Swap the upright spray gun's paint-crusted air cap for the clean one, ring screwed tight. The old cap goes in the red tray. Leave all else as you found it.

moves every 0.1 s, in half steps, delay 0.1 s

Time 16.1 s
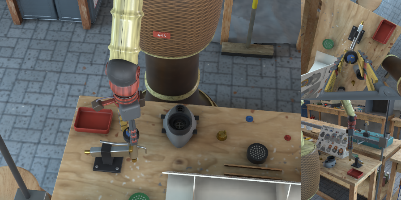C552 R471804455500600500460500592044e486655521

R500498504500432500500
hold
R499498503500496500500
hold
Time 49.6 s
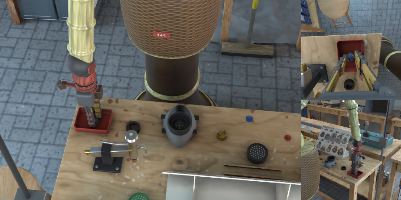C552 R436842496500600500513500599032e455675526

hold
hold
hold
R501478502
R504460502
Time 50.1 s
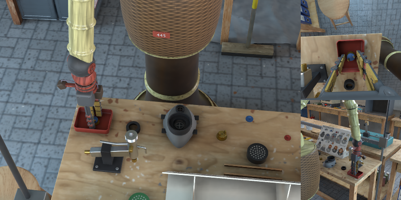C552 R436842496500600500513500599042e455675526

R512446500499496498500
R531444499499490498500
R559440493500478500500
R591440486500468500510
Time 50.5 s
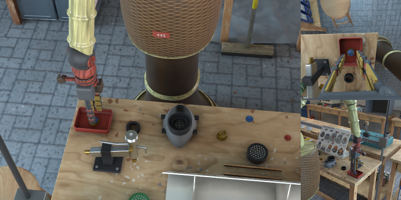C552 R438833496500600499510501600042e458667529

R612446482500460500500
R621452481500454500500
R625458484502450499500
R625462484502446499500
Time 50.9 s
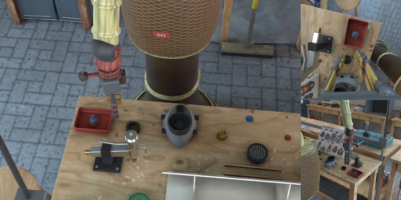C552 R459822492499600499483501599042e474657529

R627468483501444497500
R627472483501442497500
R628478484501442497500
R628482481499442498500
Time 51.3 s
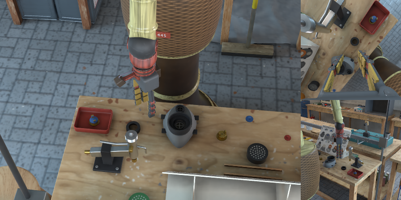C552 R485816488499600500447499585052e492651528

R628490481501442497500
R630496483501444497500
R628506481500446496500
R625518484500450496500
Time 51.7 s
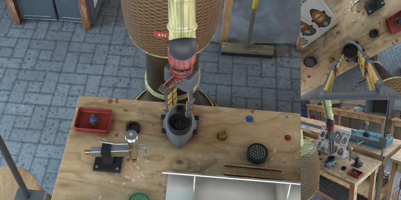C552 R512814484498600500417499556052e510650528

R613538484500454496500
R599554488501460497500
R568564492499468498500
R540564496499476498500
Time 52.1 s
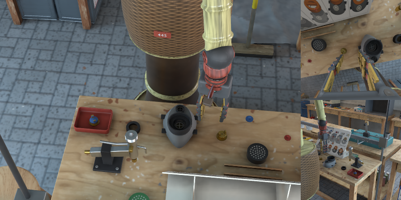C552 R536821481499600501404499527052e525658524

R514552500498486497500
R504534502498492497500
hold
R499502503
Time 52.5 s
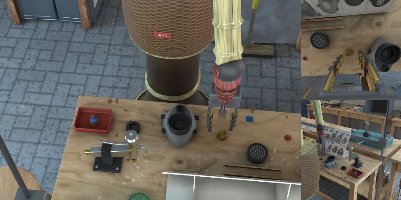C552 R541832480500600500401500515052e529667519

hold
hold
hold
hold
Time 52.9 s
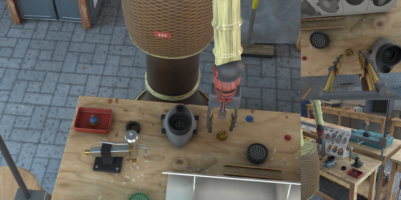C552 R542833480500600500401500514052e529668519

R495496503
hold
R495496503
hold
hold
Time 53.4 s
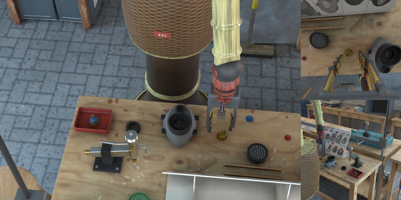C552 R541833480500600500401500514052e529668519

hold
R507512500
R514528500500500500488
R513538501
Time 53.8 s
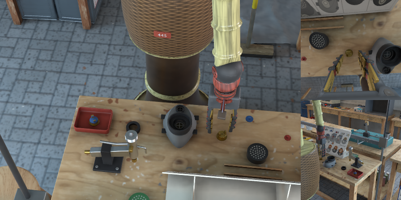C552 R542835480500600500401500514052e529669519

R506536501
R499530503
R498520504
R498508504
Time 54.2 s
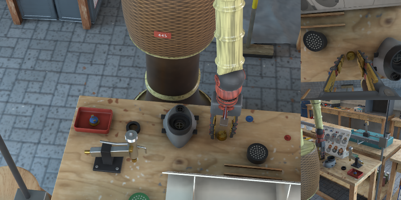C552 R543843479500600500401500514041e532676516

hold
R498496501
R498496501500500500477
R498498501
hold
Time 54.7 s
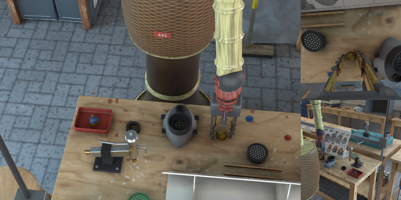C552 R543844479500600500401500514040e532677515

hold
hold
hold
hold
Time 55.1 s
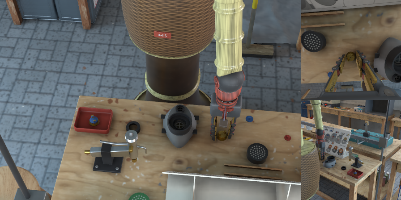C552 R543844479500600500401500514033e532677515

hold
hold
hold
hold
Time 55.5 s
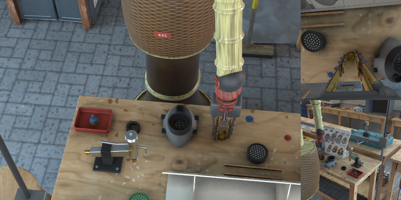C552 R543844479500600500401500514026e532677515

hold
R498478504
R496456500500502500500
R482426495500506500500
